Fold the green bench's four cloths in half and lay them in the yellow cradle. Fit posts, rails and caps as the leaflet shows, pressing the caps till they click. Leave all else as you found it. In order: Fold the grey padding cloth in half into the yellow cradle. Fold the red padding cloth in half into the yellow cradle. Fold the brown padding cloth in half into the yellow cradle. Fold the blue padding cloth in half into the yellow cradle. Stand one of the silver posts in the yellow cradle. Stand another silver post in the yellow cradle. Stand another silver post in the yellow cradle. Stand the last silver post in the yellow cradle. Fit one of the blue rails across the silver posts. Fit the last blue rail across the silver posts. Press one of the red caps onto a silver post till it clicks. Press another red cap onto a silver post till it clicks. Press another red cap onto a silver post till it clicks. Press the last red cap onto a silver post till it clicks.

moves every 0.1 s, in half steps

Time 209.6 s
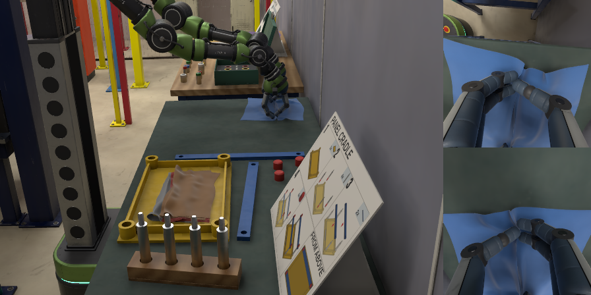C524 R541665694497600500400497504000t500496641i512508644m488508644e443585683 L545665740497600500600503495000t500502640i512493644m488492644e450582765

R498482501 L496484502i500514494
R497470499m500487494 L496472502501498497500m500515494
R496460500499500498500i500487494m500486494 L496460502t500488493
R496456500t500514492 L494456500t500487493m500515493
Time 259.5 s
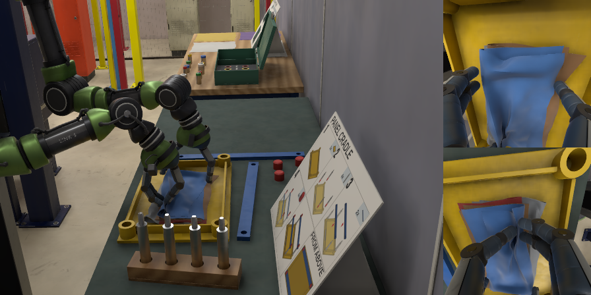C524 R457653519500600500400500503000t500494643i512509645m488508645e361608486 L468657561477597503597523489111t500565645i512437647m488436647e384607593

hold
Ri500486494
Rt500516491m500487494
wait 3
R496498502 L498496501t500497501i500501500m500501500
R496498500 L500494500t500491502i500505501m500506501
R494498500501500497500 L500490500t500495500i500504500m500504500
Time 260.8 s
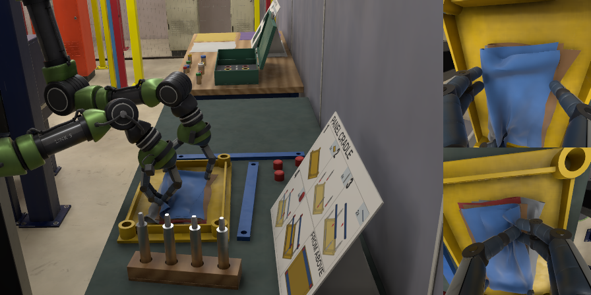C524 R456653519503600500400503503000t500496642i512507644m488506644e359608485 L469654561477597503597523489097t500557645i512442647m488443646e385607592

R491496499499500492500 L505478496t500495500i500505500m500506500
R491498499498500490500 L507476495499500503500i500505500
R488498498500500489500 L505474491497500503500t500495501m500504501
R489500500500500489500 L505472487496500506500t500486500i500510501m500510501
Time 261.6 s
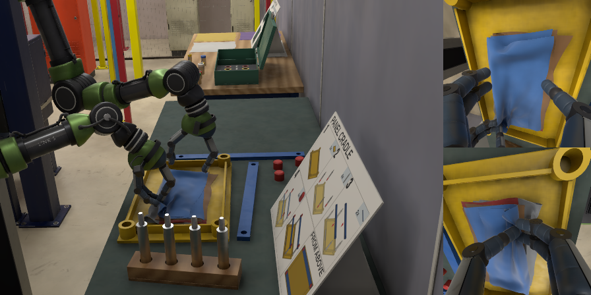C524 R454652519516599500401516502000t500496642i512507644m488506644e351606480 L471646556471596500595529487073t500545646i512454647m488455647e392605590

R489502500500500489500 L501492476495502509500t500496500i500505500m500505500
R488502498498500490500 L501496471496504506500t500499500i500502500m500501500
R491502499500500489500 L500496470496504506500i500504500m500502500
R491502499501500491500 L499498468496504506500i500504500
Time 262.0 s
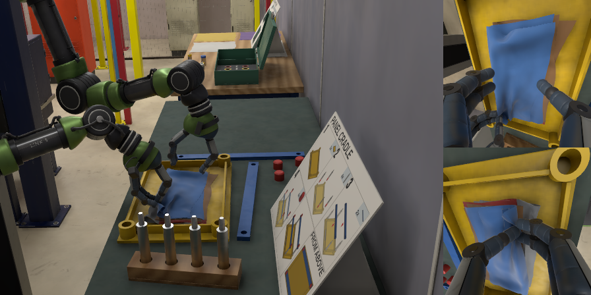C524 R453653518522598499402522502000t500496642i512507644m488506644e347606478 L471645551467594499593533484061t500538645i512460647m488460647e395604588

R491502499501500491500 L499498466494504507500t500497500m500504500
R491502499501500491500 L497498467496504506500m500502500
R491502499499500492500 L497498467496504506500t500490498i500506499m500507499
R491504499500500494500 L497498467496504506500t500496500i500505500m500505500
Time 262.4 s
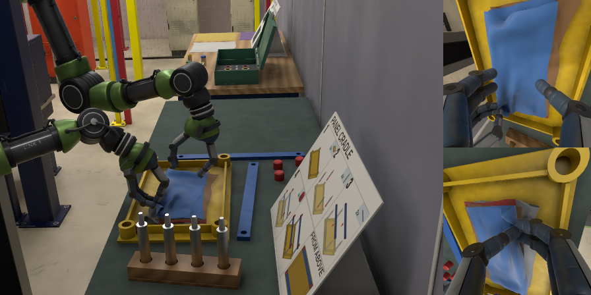C524 R452653518527596500404527502000t500496642i512507644m488506644e345605476 L471645546463593497592536481053t500534645i512464646m488464646e398603586

R491504499500500494500 L497498467496502506500t500496500i500505500m500505500
R494502500500500494500 L496500469496502506500i500504501m500504501
R494502500500500494500 L496500471495502504500t500497500i500502500m500502500
R494502500 L495504472495504504500t500488497i500508498m500509498
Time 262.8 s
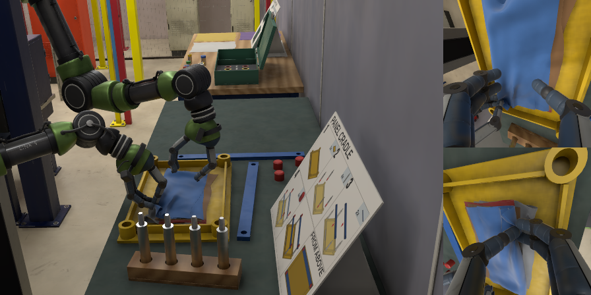C524 R451654518530595499405530502000t500496642i512507644m488506644e343604474 L471645540460591496590539479044t500530645i512469647m488470647e401602583

R493502499500500496500 L495506472t500496500i500505500m500505500
R493502499500500496500 L495508472498502505500t500497501m500504501
R494502500500500496500 L495506474498502505500t500499502i500503501m500503501
R494502500500500496500 L496506476t500497501i500504500m500505500
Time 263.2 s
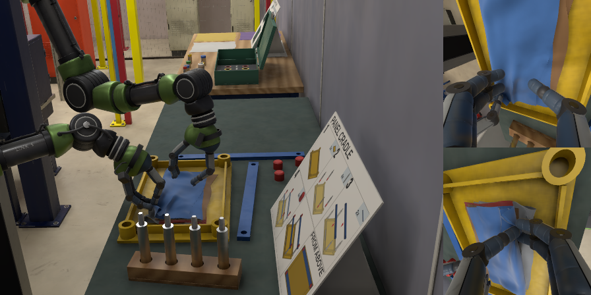C524 R450654518532595499405532502000t500496642i512507644m488506644e342604473 L470646535457590495588541477032t500524645i512474646m488475647e402601582

L495508478497502503500t500495500i500505500m500506500
L495508483t500496500i500505500m500505500
R496500502499500498500 L495506489i500504500
L498502494498500501500t500495499m500504499
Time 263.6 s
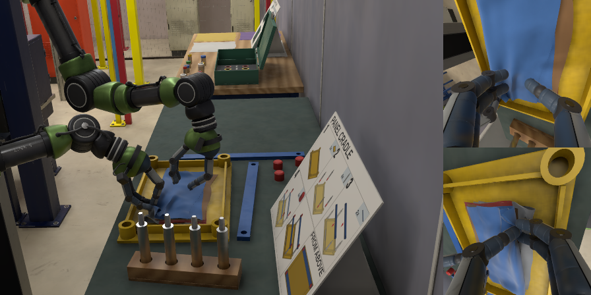C524 R450655518534594500406534502000t500496642i512507644m488506644e342604472 L470648532456589495587542476022t500520646i512480646m488481647e403601580

Lt500491497i500506498m500507498
Lt500501500i500501500m500501500
Lt500503501m500498501
L498498501
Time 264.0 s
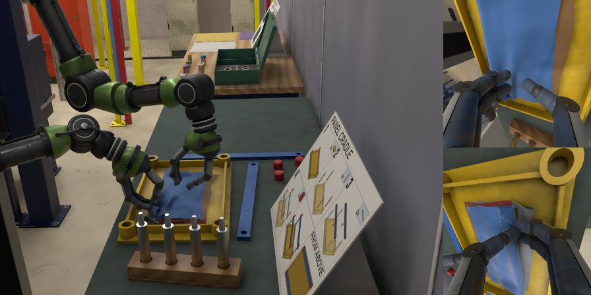C524 R449655518534594499406534502000t500496642i512507644m488506644e341603472 L470648532455589494587542476015t500516644i512483646m488485646e404600580

hold
L497500499m500499500
L494504496
L491508493
L488512492
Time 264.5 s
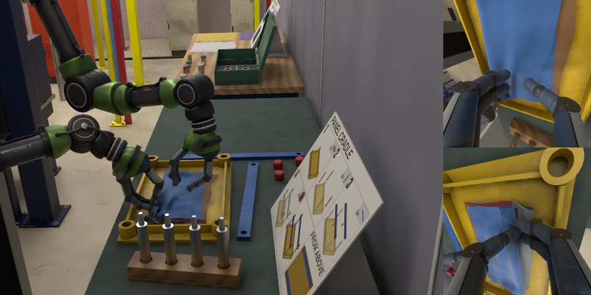C524 R449655518534594499406534502000t500496642i512507644m488506644e341603472 L469648531455589494587542475019t500519645i512482646m488482647e403601580

L487514490
L485516489
L486518488
L487518490
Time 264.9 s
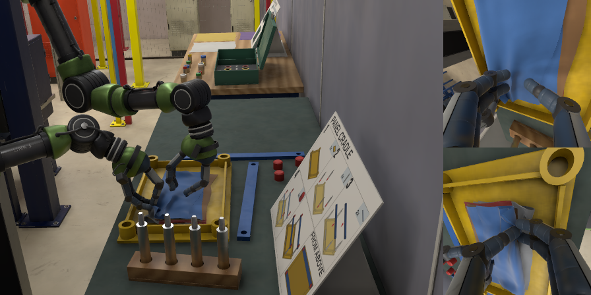C524 R449655518534594499406534502000t500496642i512507644m488506644e341603472 L467651529455589494587542476019t500519645i512482646m488482647e402601580

L488518492
L489518494
L491516495
L495514498
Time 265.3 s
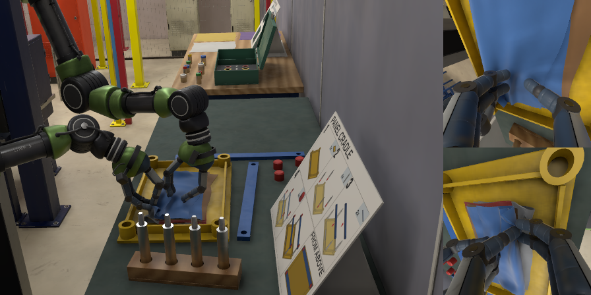C524 R449655518534594499406534502000t500496642i512507644m488506644e341603472 L466655528455589494587542475019t500519645i512482646m488482647e401601580

L497512499
L500510500
L502506499
L504502500
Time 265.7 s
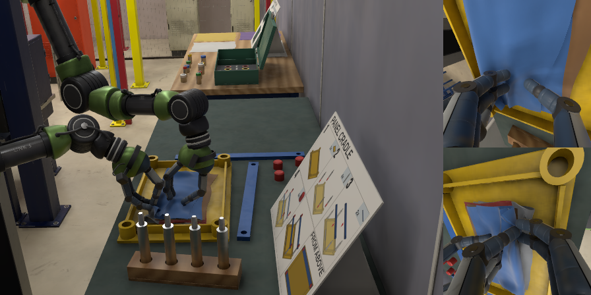C524 R449655518534594499406534502000t500496642i512507644m488506644e341603472 L466657527455589494587542476019t500519645i512482646m488482647e401601580

L507500501
L509500501
L511500500
L509500501
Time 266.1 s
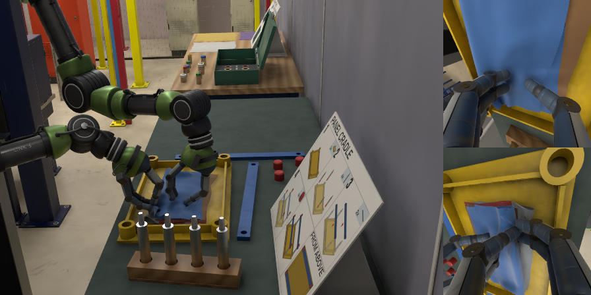C524 R449655518534594499406534502000t500496642i512507644m488506644e341603472 L467657527455589494587542476019t500519645i512482646m488482647e402601579

L509500501
L509500501
L509498501
L509498501
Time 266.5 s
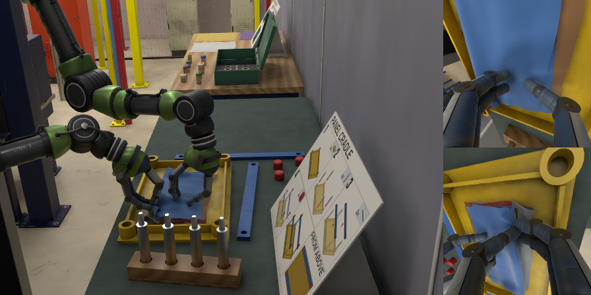C524 R449655518534594499406534502000t500496642i512507644m488506644e341603472 L469657527455589494587542476019t500519645i512482646m488482647e404600579

L507500501
L504500500
L503500501
hold
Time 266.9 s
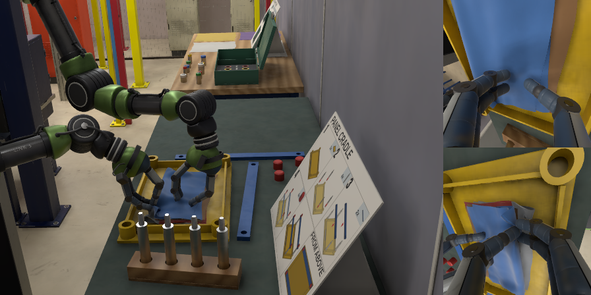C524 R449655518534594499406534502000t500496642i512507644m488506644e341603472 L470657527455589494587542476019t500519645i512482646m488482647e405600578

hold
hold
L498496501502500499500
L498492501
L498486501
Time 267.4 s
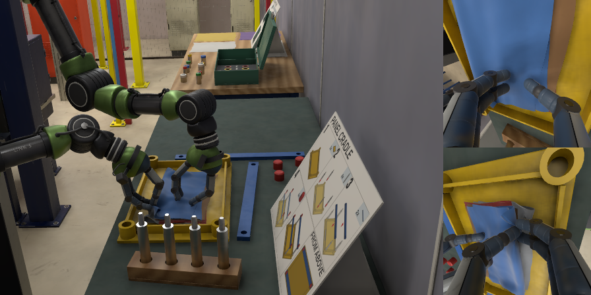C524 R449655518534594499406534502000t500496642i512507644m488506644e341603472 L470657527455589495587542476019t500519645i512482646m488482647e405599578

L499482503501500497500
L497480503
L497478503500498496500
Rt500511495i500491496m500491496 L497478503500498496500
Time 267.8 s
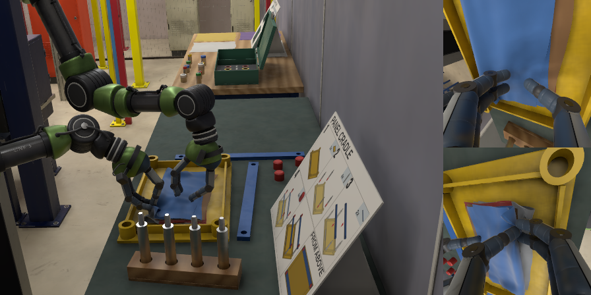C524 R449655518534594499406534502000t500496642i512507644m488506644e341603472 L471653527457590495588541476019t500519645i512482646m488482647e404600578

Rt500499500i500499500m500501500 L498478505502498495500
R496500502501500502500t500491503i500506502m500507502 L498478505502498495500
R494500500500500504500t500488503i500508502m500509502 L498480505501498493500
R492498501501500508500t500488503i500509502m500509502 L499480507501498493500
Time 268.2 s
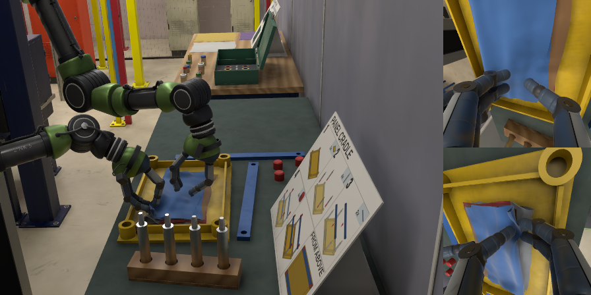C524 R449655518532595499405532502009t500487644i512512646m488513646e341604472 L470650528460592495590538478019t500519645i512482646m488482647e403600579

R490498502500500511500 L499482509501498493500
R490498502499500513500i500504500 L498482512501498491500
R487498501500500515500t500497500i500504500m500503500 L499482513501496491500
R487498501501500517500 L498482516501496491500
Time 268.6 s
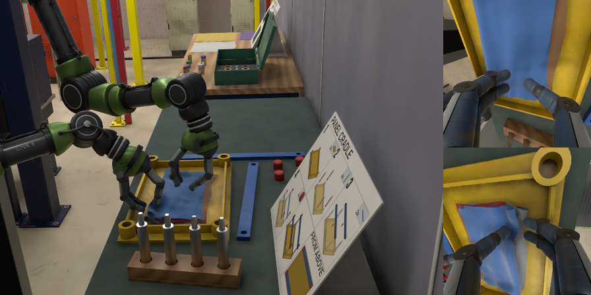C524 R447655518525597500403525502020t500481645i512518647m488518647e342604473 L471647530465594495592533480019t500519645i512482646m488482647e401601580

R487498501501500517500t500498500m500502500 L499480518502496488500
R487498501501500517500 L498480520502496488500
R486498502500500515500t500499500i500501500m500502500 L499476522502496488500
R486498502500500515500 L497472529503494486500
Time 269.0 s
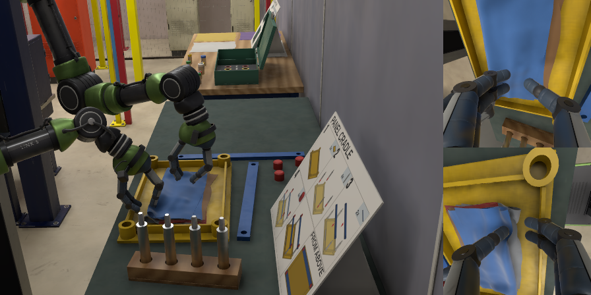C524 R445655518516599500401516502023t500479645i512519647m488519647e344605475 L471644533471596495595527482019t500519645i512482646m488482647e398603582

R487496501499500513500t500499500i500501500 L497468538504494483500
R489496500499500513500 L494464552507494480500
R489494500500500511500t500499500i500501500m500501500 L496460562506494478500
R489494500500500511500 L498462566506492478500
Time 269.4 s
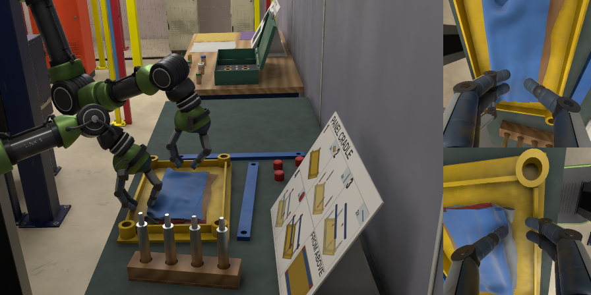C524 R443654518509600500400509502024t500479645i512520647m488520647e346605476 L471639540481598496597518486019t500519645i512482646m488482647e392605586

R491492499499502509500t500499500i500501500m500501500 L500468563507492480500
R492486501499502509500i500501500 L504474557506492482500
R494480500501502508500t500499500i500501500m500501500 L507478552505494485500
R493472499500504506500i500501500 L508482549503496488500
